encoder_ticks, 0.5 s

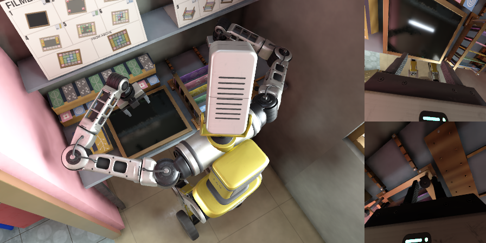R joints 71 59 -65 89 -105 91 -130, 507 -364 935, 15 -2 -99, -40 -92 -4, 35. L joints 99 50 -80 112 108 -93 65, 387 149 1048, -2 -21 -98, 0 -98 21, 85. Torso joints 393. Base. Camera -210 321 2049, 38 -25 -89, -57 -82 -1
2857,2724,1314,3057,856,3087,566,35,3170,2614,1141,3327,3279,991,2788,85,393,0,0,2048

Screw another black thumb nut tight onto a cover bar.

2859,2724,1311,3058,857,3086,496,0,3170,2614,1141,3327,3279,991,2788,85,393,0,0,2048
